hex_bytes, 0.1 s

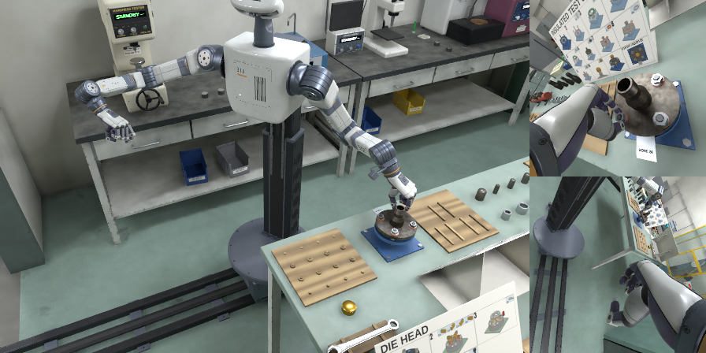R -570 889 1363, -5 97 -25, 98 0 -18, 22, tips 16 21 107, 17 72 108, 7 44 74, -10 40 66, -22 39 60. L 471 1001 1096, 0 100 0, -80 0 59, 4, tips 15 -33 124, 16 -61 125, 7 -43 68, -10 -40 61, -21 -40 55. Base. Camera 1906, 0 61 79, 100 1 0

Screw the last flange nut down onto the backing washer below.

800800800800800800C538008008008008008008008008008008008008008008008008008007F58168B3FFF8008008008008008008008007F4800800800800800800800800800
